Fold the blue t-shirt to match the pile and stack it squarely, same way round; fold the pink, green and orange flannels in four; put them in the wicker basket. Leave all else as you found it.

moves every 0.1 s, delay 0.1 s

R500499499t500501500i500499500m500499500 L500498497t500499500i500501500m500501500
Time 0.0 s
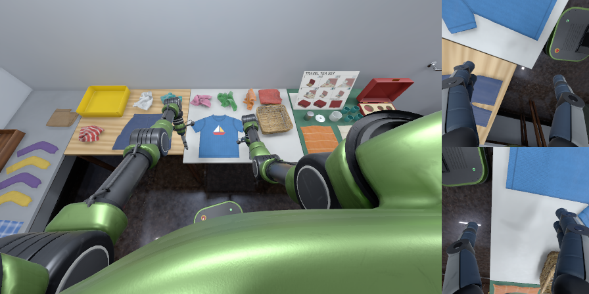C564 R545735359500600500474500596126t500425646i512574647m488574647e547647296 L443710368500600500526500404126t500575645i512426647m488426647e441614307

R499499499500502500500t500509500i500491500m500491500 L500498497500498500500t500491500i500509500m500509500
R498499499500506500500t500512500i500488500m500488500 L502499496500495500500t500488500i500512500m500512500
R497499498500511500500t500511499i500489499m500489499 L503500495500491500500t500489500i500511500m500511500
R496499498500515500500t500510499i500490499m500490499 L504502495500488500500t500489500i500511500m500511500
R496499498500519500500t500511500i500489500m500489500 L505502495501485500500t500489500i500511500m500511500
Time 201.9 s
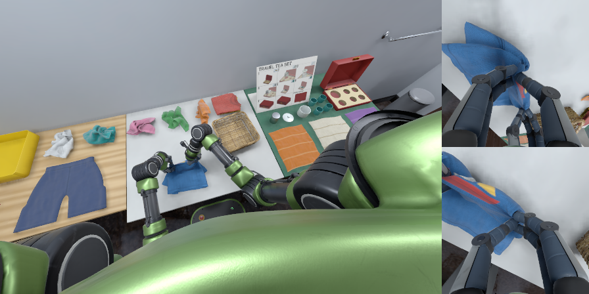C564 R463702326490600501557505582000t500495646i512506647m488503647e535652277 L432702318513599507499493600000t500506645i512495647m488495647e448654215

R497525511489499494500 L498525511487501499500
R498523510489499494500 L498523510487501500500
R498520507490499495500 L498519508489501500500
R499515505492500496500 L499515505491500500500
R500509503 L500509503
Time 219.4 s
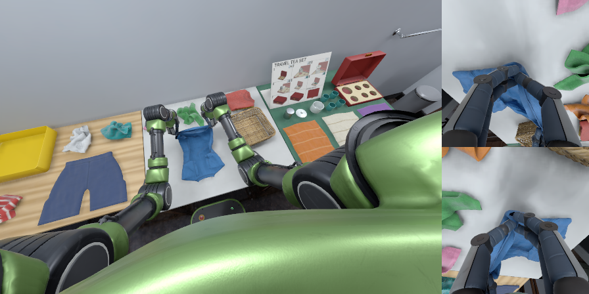C564 R485691379503599489568490427000t500494646i512505647m488504647e532646296 L435691366503599489522510597000t500506644i512498646m488498646e439645271

R495531523496504498500 L493531522496496500500
R495532521495503499500 L494532520496497500500
R496533520495503499500 L494533519496497499500
R496532517496502499500 L495532516495498499500
R497531513496502498500 L496530513495498499500
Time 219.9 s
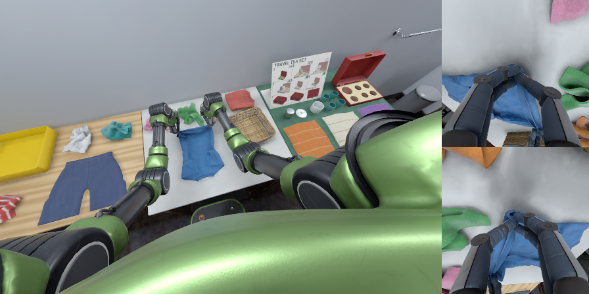C564 R482705388505598481564482425000t500494646i512505647m488504647e527638308 L433705375505598482517517597000t500506644i512498646m488498646e437638284

R498526509497501499500 L497526509
R499520505497500499500 L498520505498499499500
R500511502 L499512502499500500500
hold
hold
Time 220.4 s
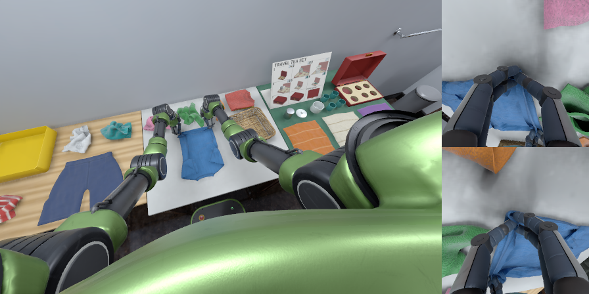C564 R481714391507597477563478425000t500494646i512505647m488504647e524631315 L432714379506597477516522596000t500506644i512498646m488498646e436631292

L501500498500500500500
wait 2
L500499499
hold
R501499498 L500498498
L500498498
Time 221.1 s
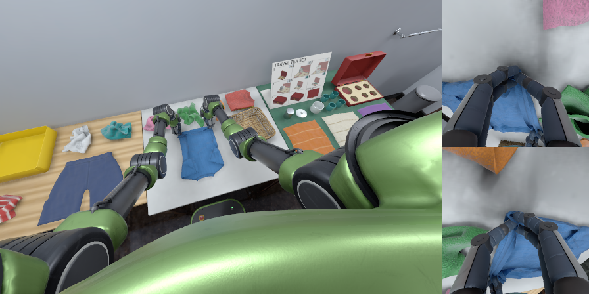C564 R481714392507597477563478425000t500494646i512505647m488504647e524631316 L432714379506597477516522596000t500506644i512498646m488498646e436631292

hold
hold
R500499500t500528482i500477487 L500498500t500475485m500520489
R500498500t500519488i500485491m500487492 Lt500484490i500512493m500511493
Rt500501496i500502497m500503498 Lt500501498i500495498m500495499
Rt500487500i500513499m500514500 Lt500513501i500485500m500484501
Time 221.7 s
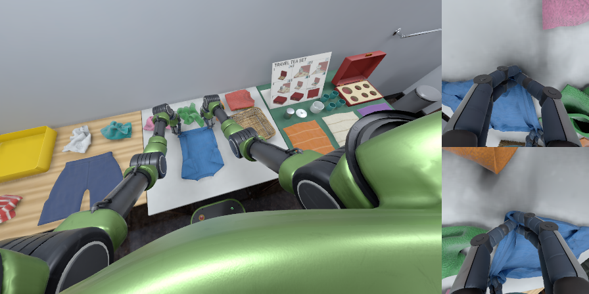C564 R481714392507597477563478425000t500493645i512506647m488505646e524631316 L432714379506597477516522596000t500506643i512497645m488496645e436631292

Rt500484501i500515500m500516501 Lt500516502i500482501m500483501
R500499500t500484502i500513501m500514501 L500499500t500515502i500485501m500486501
R499499504503500501500t500492501i500506501m500506501 L499499504503500501500t500506501i500493501m500494501
R498498509507500502500t500499500m500501500 L497498509506500502500t500501500i500498500
R496498516511500503500t500502500 L495498515511500503500
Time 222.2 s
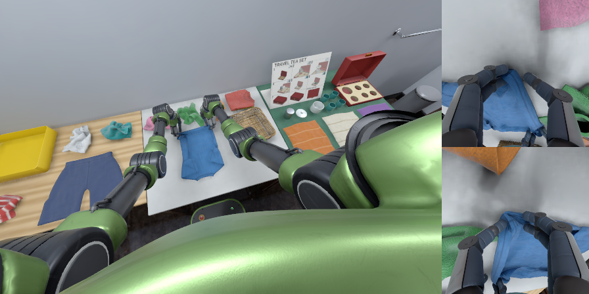C564 R481714393506598479563480425027t500477646i512521647m488521647e524631316 L431714380505598479516520597026t500522645i512479646m488479647e436631292

R494498521515500504500i500499500 L494497521515500504500t500499500i500501500m500501500
R493495524517500505500 L493495524518500505500
R493490524518499505500 L493490525519501505500
R495478518516496505500 L495478518516505504500
R497468509513492503500 L498468509512509503500
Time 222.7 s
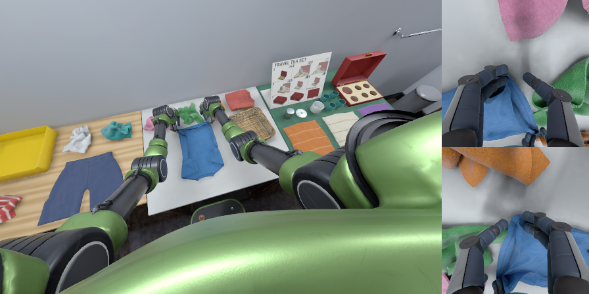C564 R478711403500600502565501424024t500479646i512520647m488520647e525634312 L428711391499600502517498599024t500521645i512480646m488480647e436634288

R500462501509489502500 L500462500508512503500
R502463493506487501500 L503463492506513503500
R505467482504486500500 L505467482504513503500
R507472471503486499500 L509472472502514502500
R509477460502485499500 L512477462501514502500
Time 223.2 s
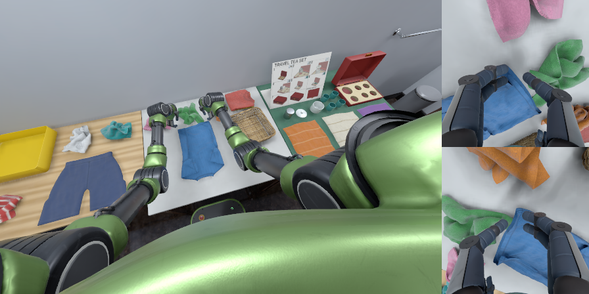C564 R479697400497599511577509437024t500479646i512520647m488520647e530641303 L429697387497599512535490593024t500521645i512480646m488480647e437641278

R510481455502485499500 L514481456501515502500
R511487454501486499500 L514487455500514502500
R511493456501487498500 L514493456500514502500
R510498458500487498500 L513498459499513501500
R510500459499487498500 L513500460498513501500
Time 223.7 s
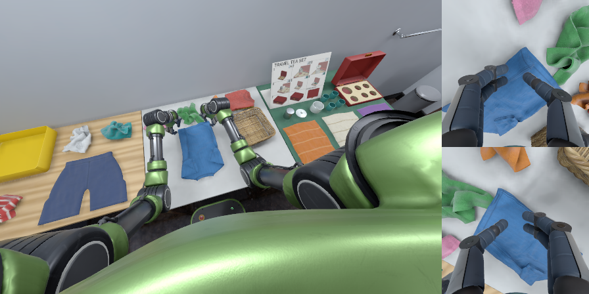C564 R483692382497599513588509454024t500479646i512520647m488520647e536649289 L435692370496599513553491584024t500521645i512480646m488480647e439649263

R510500459498488498500 L513500461497512500500
R510501459498488498500 L513501460497512501500
R510501458498488498500 L513502459497512500500
R510502458498488498500 L513503458498512501500
R510503459498488498500 L512503460498512500500
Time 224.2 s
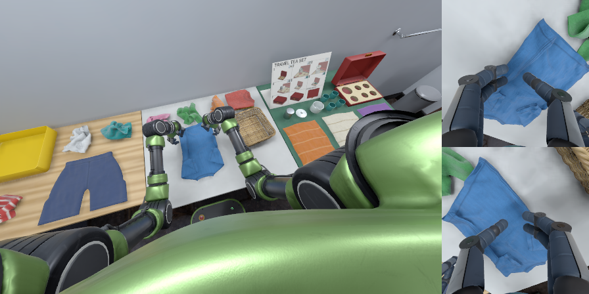C564 R487692365497599511595506471024t500479646i512520647m488520647e542653277 L440692353497599511567494574024t500521645i512480646m488480647e441653250

R509505462498489499500 L512504462498511501500
R508505468498491499500 L510504469498509500500
R506504475499493499500 L508504475498507500500
R504502484 L505502485
L502501492499502500500
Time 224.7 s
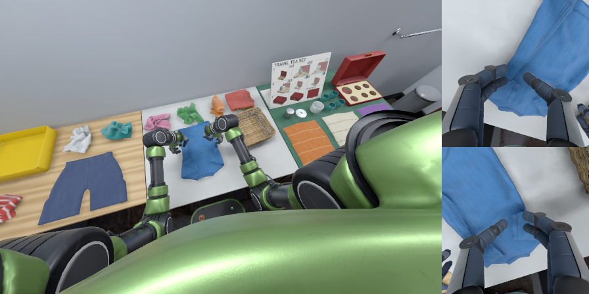C564 R490694353498600509598504483024t500479646i512520647m488520647e546655268 L444694341498600509576496565024t500521645i512480646m488480647e442655240

L501500497
hold
hold
R500500493499499500500 L504499493500501500500
R500500486499497500500 L507500486499503500500
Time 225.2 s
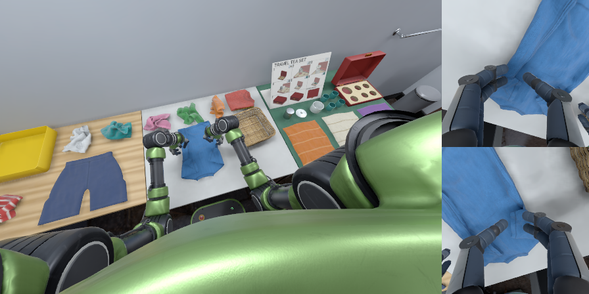C564 R490694352498600509599504483024t500479646i512520647m488520647e546655267 L444694340498600508577496564024t500521645i512480646m488480647e442655239

R499502477498495499500 L512502478498505500500
R499503471498493499500 L515504472498507500500
R499506468497491499500 L517506468497508500500
R499509466497491499500 L517509466497509500500
R500512467497490499500 L516512467497510499500
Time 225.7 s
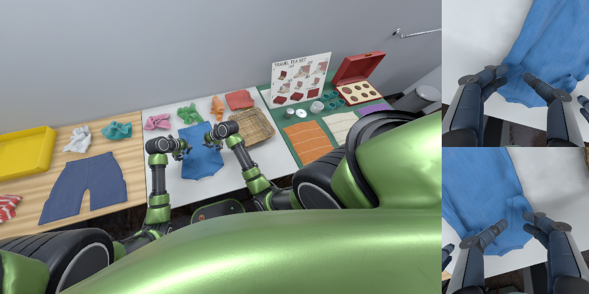C564 R489696341498600505600502493024t500479646i512520647m488520647e549655262 L450696329498600505582498557024t500521645i512480646m488480647e443655231

R501515468497490499500 L515515468497510499500
R502516471497490499500 L513516471497510499500
R503518472497491499500 L511518472496509499500
R504520475497493499500 L509520475497507500500
R505522477498495499500 L508522476498505500500
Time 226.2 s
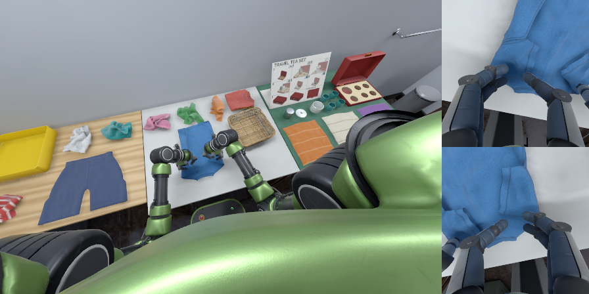C564 R490703329500600501600500507024t500479646i512520647m488520647e552655256 L455703317500600501589500545024t500521645i512480646m488480647e444655223

R505525480 L506525479
R505527482 L505527482
R504525486 L504525486
R503521490 L503521490
R503513492 L502513492
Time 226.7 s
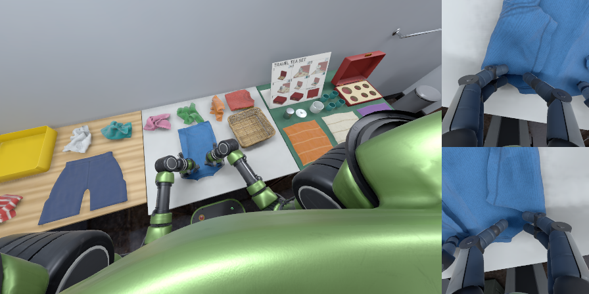C564 R492714322500600500600500509024t500479646i512520647m488520647e555655251 L457714310500600500590500543024t500521645i512480646m488480647e444654217

R503506490 L502506492500501500500
R504501487500501500500 L503502489500502500500
R505501483500502500500 L504501485
R505500480 L505501482500502500500
R506501478500503500500 L505501481500503500500i500499501
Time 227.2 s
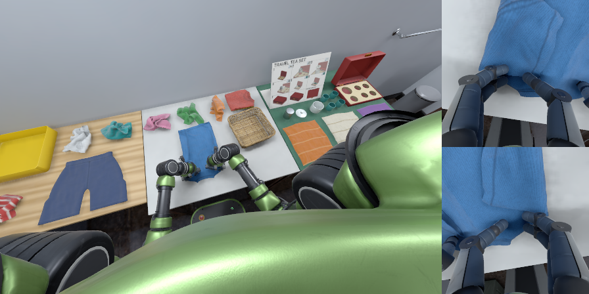C564 R493715317500600500600500507024t500479646i512519647m488520647e559654247 L458715306500600501591500541023t500521645i512481646m488480647e444653212

R506500478i500501500 L505501481
R507501478500503500500 L505501481499503500500
R506500479 L505501481
R506500480500502500500 L504501482499502500500t500500501
R505500483500502500500 L504501485500502500500
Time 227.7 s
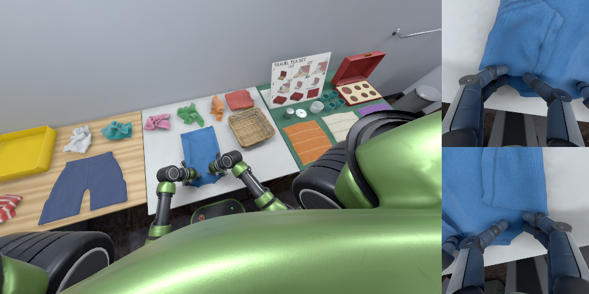C564 R496715308500600500600500504024t500479646i512520647m488520646e564652240 L460715299500600500593500538023t500521645i512481646m488480647e443652206

R504500487 L503501488500502500500
R502495492 L502496492
R501489496500501500500 L501490496t500501500i500499501
R500481500 L500482500
R500477502 L499477502
